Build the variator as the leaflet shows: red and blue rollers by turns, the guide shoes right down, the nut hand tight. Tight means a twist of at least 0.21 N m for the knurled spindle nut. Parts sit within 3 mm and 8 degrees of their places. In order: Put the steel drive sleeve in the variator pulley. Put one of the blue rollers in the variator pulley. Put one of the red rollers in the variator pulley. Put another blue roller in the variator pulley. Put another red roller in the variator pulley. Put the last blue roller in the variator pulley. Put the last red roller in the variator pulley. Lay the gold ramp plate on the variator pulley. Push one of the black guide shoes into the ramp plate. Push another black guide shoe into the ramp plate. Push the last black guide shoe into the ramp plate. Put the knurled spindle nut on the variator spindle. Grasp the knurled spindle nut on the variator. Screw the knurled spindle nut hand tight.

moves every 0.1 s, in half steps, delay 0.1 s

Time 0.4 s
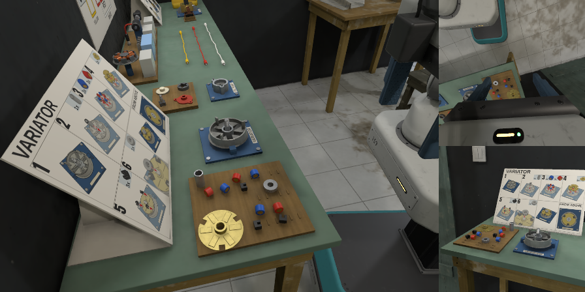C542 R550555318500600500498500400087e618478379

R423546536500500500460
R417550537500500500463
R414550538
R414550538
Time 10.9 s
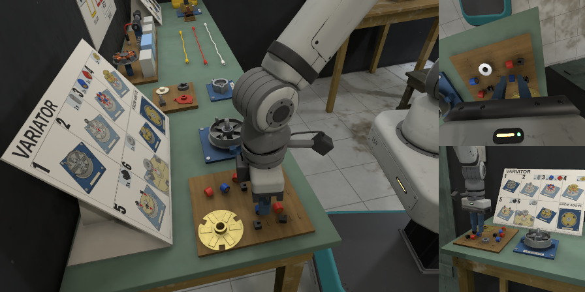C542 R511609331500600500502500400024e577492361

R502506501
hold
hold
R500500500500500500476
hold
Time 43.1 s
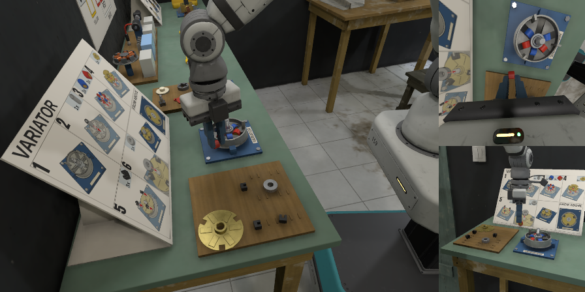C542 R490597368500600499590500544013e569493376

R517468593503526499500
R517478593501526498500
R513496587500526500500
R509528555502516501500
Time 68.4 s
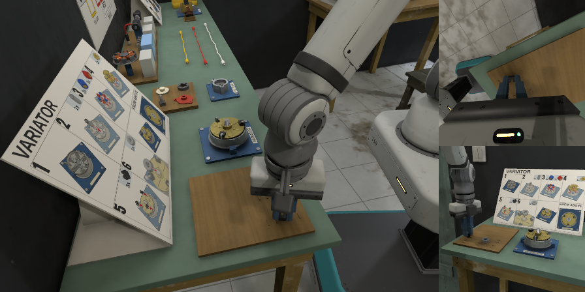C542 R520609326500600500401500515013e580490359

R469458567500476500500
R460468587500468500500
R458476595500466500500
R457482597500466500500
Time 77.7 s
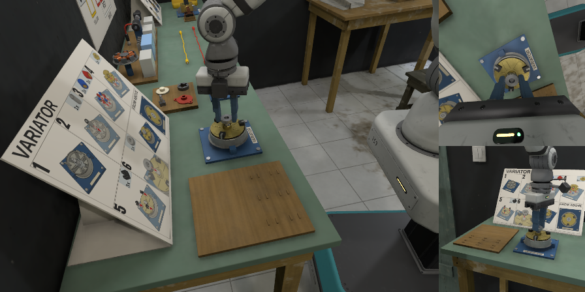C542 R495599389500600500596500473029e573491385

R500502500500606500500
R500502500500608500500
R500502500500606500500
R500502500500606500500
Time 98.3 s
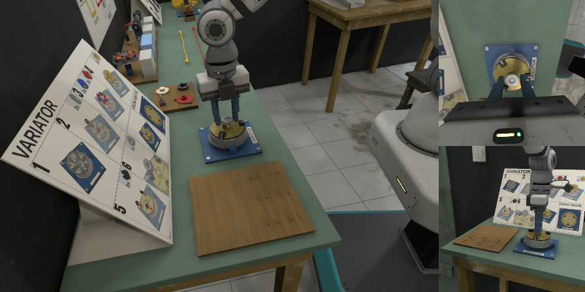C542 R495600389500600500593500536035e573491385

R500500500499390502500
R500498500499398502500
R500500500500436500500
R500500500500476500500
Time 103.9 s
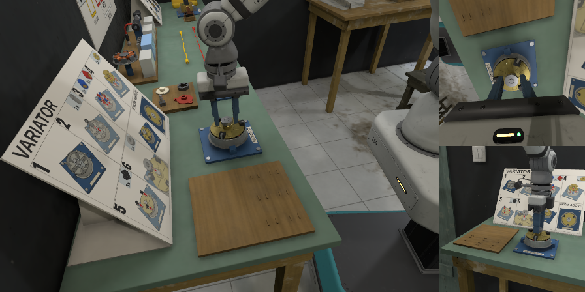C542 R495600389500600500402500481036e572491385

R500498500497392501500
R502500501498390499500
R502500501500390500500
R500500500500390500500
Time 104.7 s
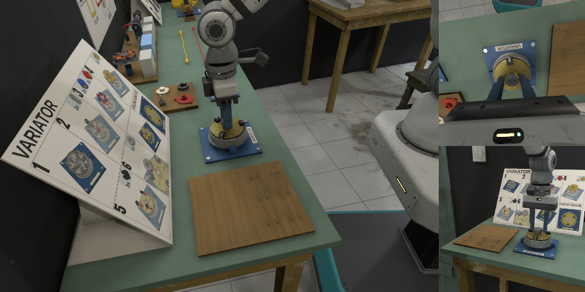C542 R495600389500600500526500403036e573491385

R500500500498390499500
R500498500500390500500
R502498501499416502500
R500500500500460500500
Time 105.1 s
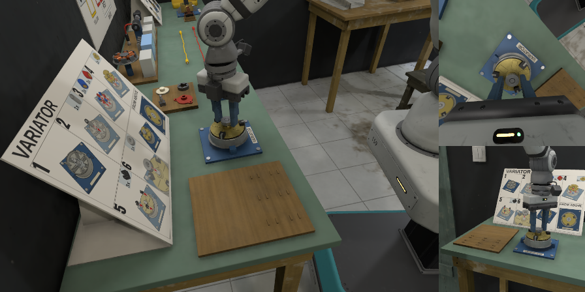C542 R495600389500600500588500452036e572491385

R500500500500490500500
hold
R502498501500500500465
R500500500
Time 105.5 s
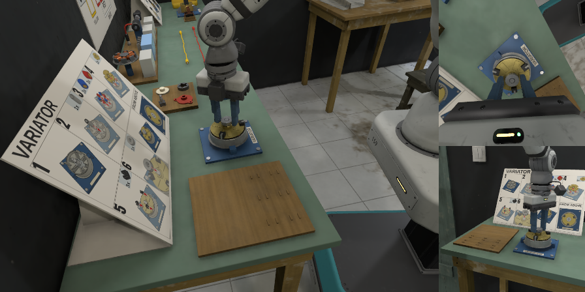C542 R495600389500600500592500461036e573491385

hold
hold
hold
hold
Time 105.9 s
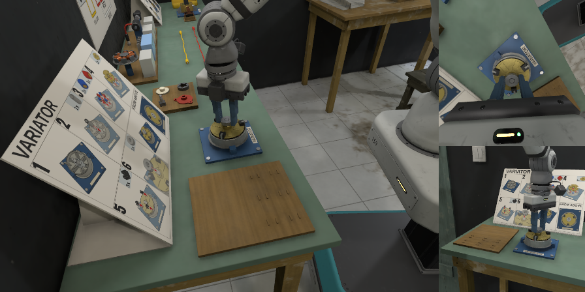C542 R495600389500600500592500461029e572491385

R500500500500524500500
R500500500500564500500
R500500500500592500500
R500500500502600501500
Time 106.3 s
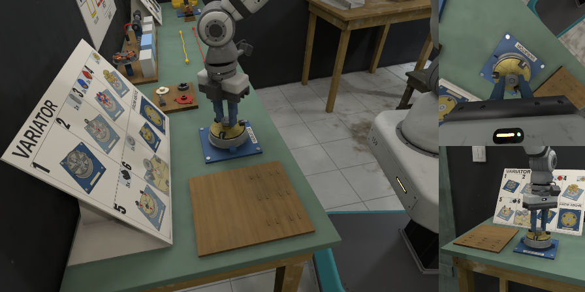C542 R495600389500600500576500435029e573491385

R500500500502602501500
R500500500502602501500
R500500500500602500500
R500500500500602500500
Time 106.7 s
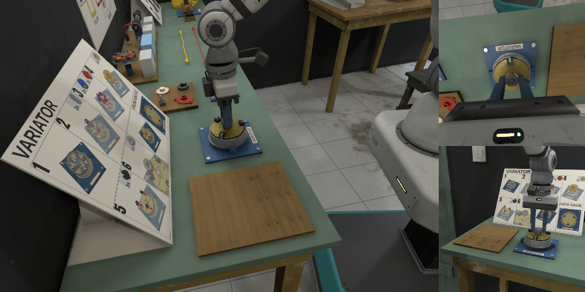C542 R495601389500600500509500400029e573491385

R500500500503602499500
R500500500503602499500
R500500500500602500500
R500500500500602500500
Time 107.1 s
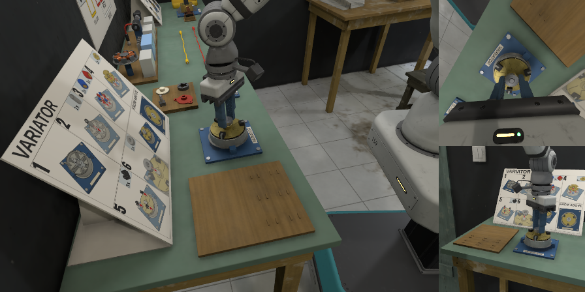C542 R495601389500600500438500422029e573491385

R500500500500602500500
R500500500501602498500
R500500500503602499500
R500500500503602499500
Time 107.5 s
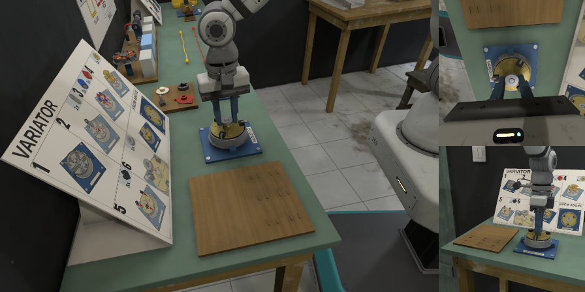C542 R495601389500600500401500487029e573491385

R500500500500596500500
R498500499500588500500
R498498499500576500500
R498498499500562500500
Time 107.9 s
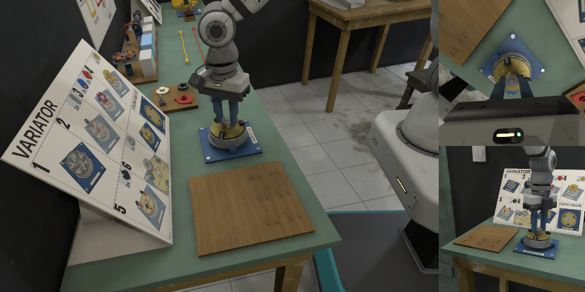C542 R495601389500600500415500553029e572491385

R498498499500550500500
R498498499500538500500
R498498499500530500500
R500498500500524500500
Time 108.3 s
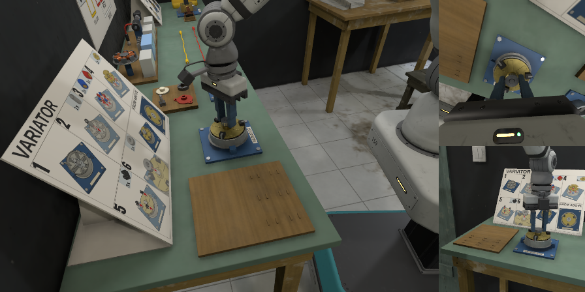C542 R495601389500600500437500578029e572491385

R500498500500516500500
hold
hold
hold
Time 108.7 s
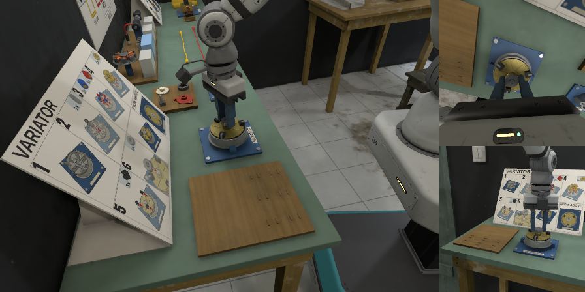C542 R495601389500600500445500583029e572491385

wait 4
R500498500500510500500
R500498500500518500500
R502498501500522500500
R502498501500520500500
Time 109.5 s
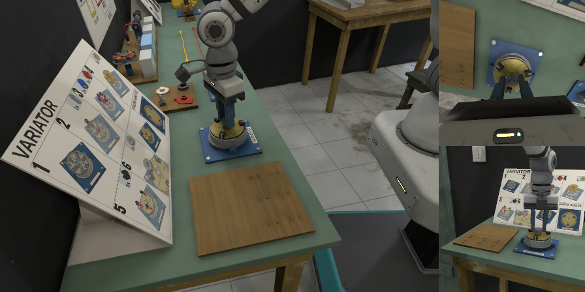C542 R495601389500600500452500588029e572491385

R500498500500512500500
R500498500
hold
hold
R500498500500510500500
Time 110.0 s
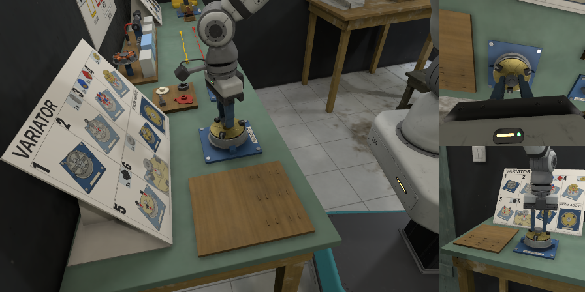C542 R495601389500600500458500591028e572491385

R500498500500518500500
R500498500500522500500
R500498500500522500500
R500498500500514500500
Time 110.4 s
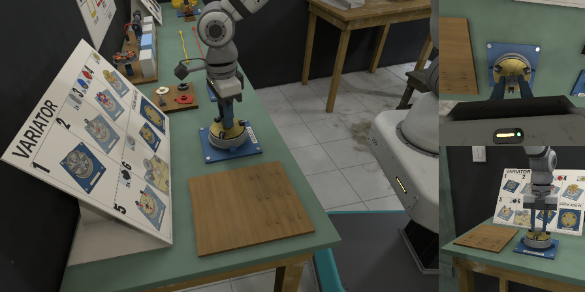C542 R495601389500600500467500594028e572491385

hold
hold
R502498501500504500516
hold
hold
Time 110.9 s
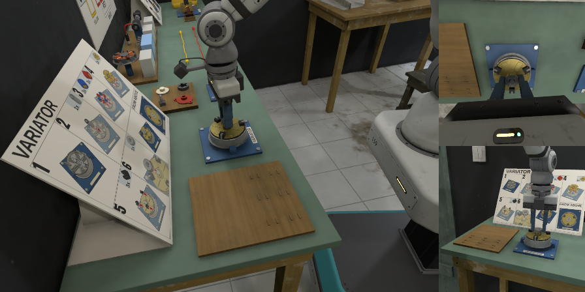C542 R495601389500600500473500596028e572491385

hold
hold
hold
R500492500
R500476500
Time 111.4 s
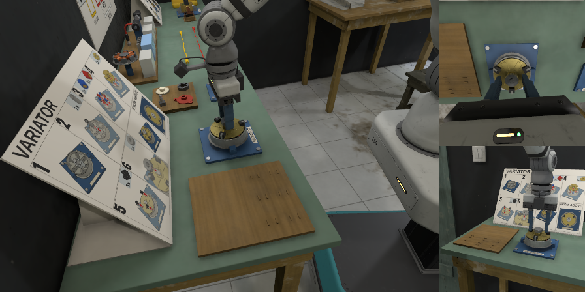C542 R495600389500600500474500596044e573491385

R504456500500496500500
R511436501500488500500
R516432503500480500500
R522442506500472500500
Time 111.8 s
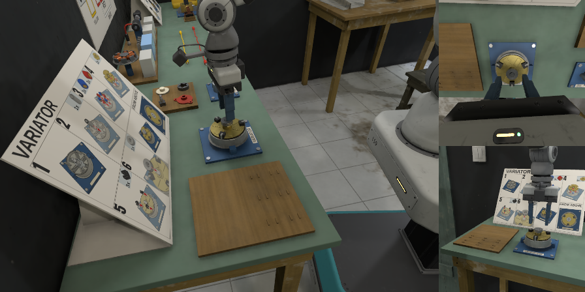C542 R496592389500600500470500595044e577488385

R524454505500468500500
R527460504500466500500
R524466505500470500500
R520472505500474500500
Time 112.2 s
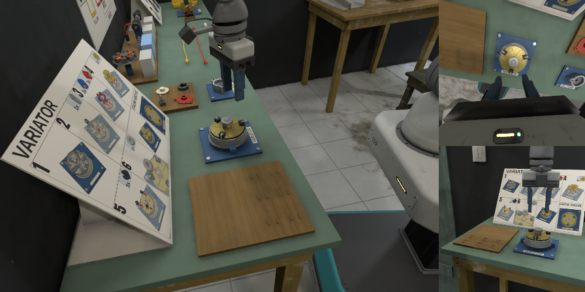C542 R501581390500600500449500586044e586485385

R514478503501480498500
R511484501501486498500
R506492501
R502498501500498500500
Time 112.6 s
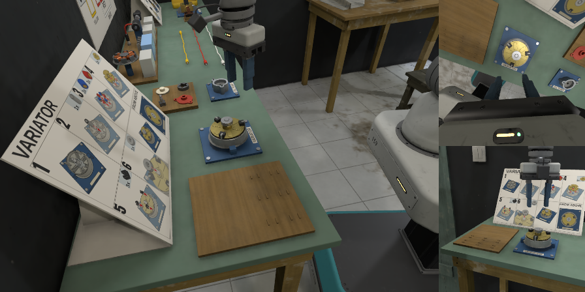C542 R505576391500600500436500577044e591483385

hold
hold
hold
hold
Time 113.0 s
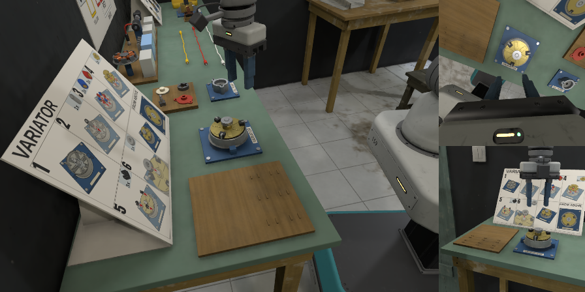C542 R505575391500600500435500576044e591483385

hold
hold
hold
hold
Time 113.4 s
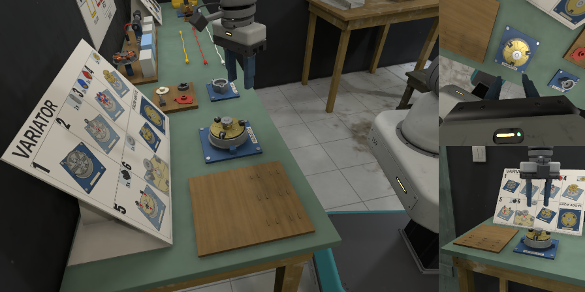C542 R505575391500600500435500576044e591483385

done
